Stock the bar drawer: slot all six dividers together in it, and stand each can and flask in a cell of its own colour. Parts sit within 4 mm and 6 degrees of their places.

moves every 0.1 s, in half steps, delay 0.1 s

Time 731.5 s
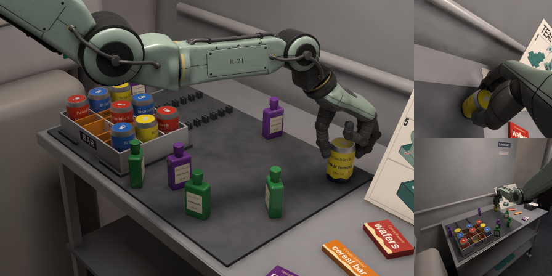C529 R568650509500600500598500518045t520523648i531586650m508587650r487550569e459580470

R494460501500498500500
R479446504500492500500
R454450511500484500500
R431462518499476502500
R413472525499470502500
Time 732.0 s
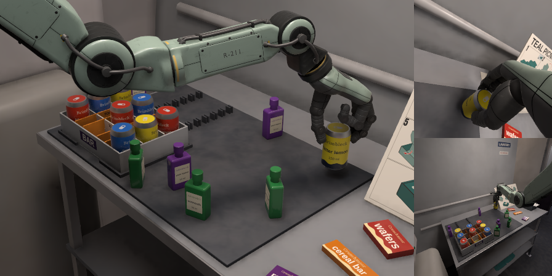C529 R561639511501600500597499526045t520523648i531586650m508587650r487551568e451588467

R401480528502466501500
R395482526500464503500
R395482526500462503500
R394482528500462503500
R394482528500464503500
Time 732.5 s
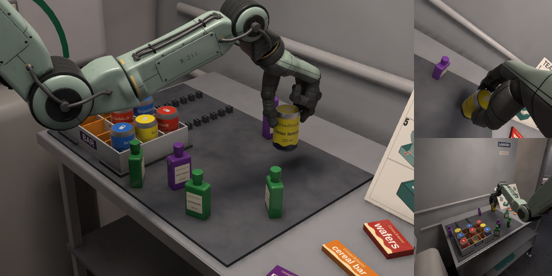C529 R533633518501600500583499556045t520522648i531586650m508587650r487551568e433599463

R394482530500464503500
R395482529499462502500
R395482529499462502500t499516498r500501499
R395482529500462503500
R394482528500462503500
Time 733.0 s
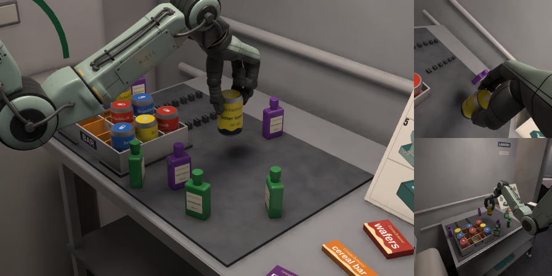C529 R507628525502600500561499579045t519522649i531586650m508587650r487551568e422604461

R394482528499464504500
R395482529499464504500
R394486530500462503500
R393490529500462503500
R393492529500462503500t502516497
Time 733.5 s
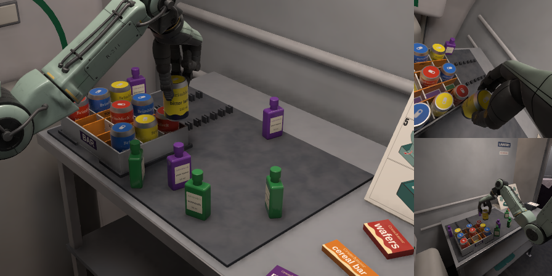C529 R475623533501600500527500596045t518522649i531586650m508587650r487552567e410608459

R393492529500462503500
R395494529500462503500
R395496529500462503500
R405500526500466503500
R427510520499474502500
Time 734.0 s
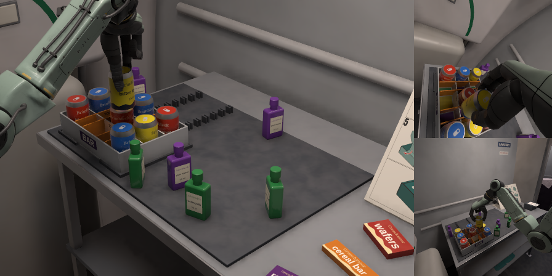C529 R446621541501600500491500600045t519522649i531586650m508587650r487552567e403609458

R452516514500484503500
R478510506500492503500
hold
hold
hold
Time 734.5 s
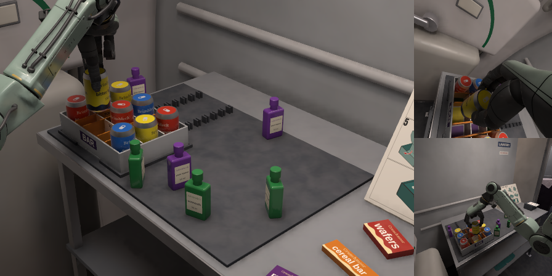C529 R438624543500600500481500598045t519522649i531586650m508587650r487552567e401609458

hold
hold
R499500502
hold
hold
R497512498
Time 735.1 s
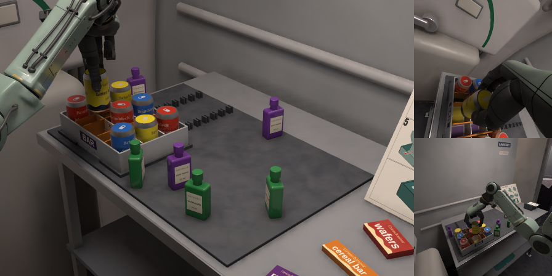C529 R438624544500600500481500598045t519522649i531586650m508587650r487552567e401609458

R495526496
R497542498
R498552499
R500548500
R500542500
